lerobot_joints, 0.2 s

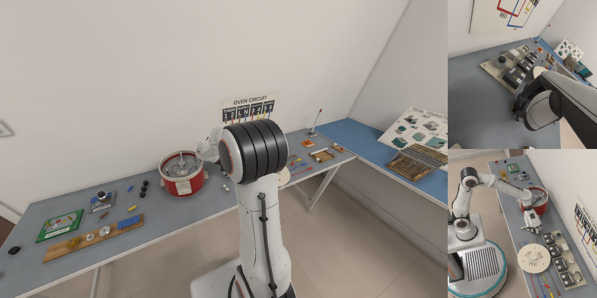R joints 0 16 116 -68 64 97, 569 -145 24, 0 -5 -100, 14 -99 5, 8, tips 22 49 176, 34 78 178, 10 78 178, -14 60 80, -31 59 72. Torso joints 384. Camera 21 123 682, 73 -30 -61, -38 -92 0
{"j1.pos": 0.5, "j2.pos": 16.0, "j3.pos": 115.6, "j4.pos": -68.4, "j5.pos": 63.9, "j6.pos": 97.1, "grip.pos": 6, "thumb_x.pos": 22.1, "thumb_y.pos": 49.3, "thumb_z.pos": 176.2, "index_x.pos": 34.0, "index_y.pos": 78.1, "index_z.pos": 178.1, "middle_x.pos": 10.4, "middle_y.pos": 78.4, "middle_z.pos": 178.1, "ring_x.pos": -14.4, "ring_y.pos": 60.4, "ring_z.pos": 79.5, "little_x.pos": -31.2, "little_y.pos": 59.5, "little_z.pos": 72.0, "t1.pos": 384.5}

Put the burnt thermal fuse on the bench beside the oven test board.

{"j1.pos": 0.4, "j2.pos": 16.0, "j3.pos": 115.7, "j4.pos": -68.4, "j5.pos": 63.8, "j6.pos": 97.2, "grip.pos": 0, "thumb_x.pos": 22.7, "thumb_y.pos": 53.0, "thumb_z.pos": 175.1, "index_x.pos": 33.5, "index_y.pos": 76.8, "index_z.pos": 177.7, "middle_x.pos": 9.8, "middle_y.pos": 77.0, "middle_z.pos": 177.6, "ring_x.pos": -14.8, "ring_y.pos": 60.7, "ring_z.pos": 79.1, "little_x.pos": -30.6, "little_y.pos": 59.4, "little_z.pos": 71.9, "t1.pos": 384.4}
